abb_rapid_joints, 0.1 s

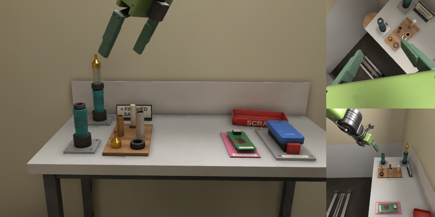R joints 3 20 122 57 20 101, 771 26 271, 45 25 -85, 42 -91 -5, 104. Torso joints 617. Camera 179 312 340, 80 -52 -30, -55 -84 0
MoveAbsJ [3.3,20.1,121.5,56.6,19.7,101.3], vmax, fine, tool0;
g_MoveTo 104.0;
Set_torso [617.4];

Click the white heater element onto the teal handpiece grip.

MoveAbsJ [0.8,21.1,121.9,62.6,11.7,105.0], vmax, fine, tool0;
